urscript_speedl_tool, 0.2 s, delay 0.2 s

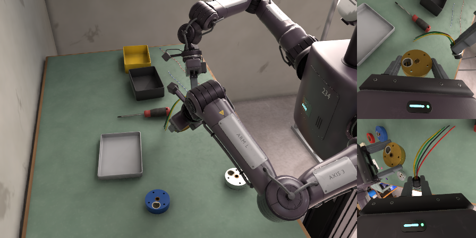R 66 660 931, 10 81 -58, -1 58 81, 19. L 20 686 829, -21 77 60, 76 -25 59, 72. Camera 815, 1 63 78, 100 -1 0

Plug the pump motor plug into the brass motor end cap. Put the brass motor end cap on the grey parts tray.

speedl(in_tool([0.049, -0.033, -0.081, 0.47, 0.34, -0.45]), a=5) # right
rq_move(255) # right
speedl(in_tool([0.041, 0.096, -0.007, -0.02, -0.37, -0.29]), a=5) # left
rq_move(112) # left
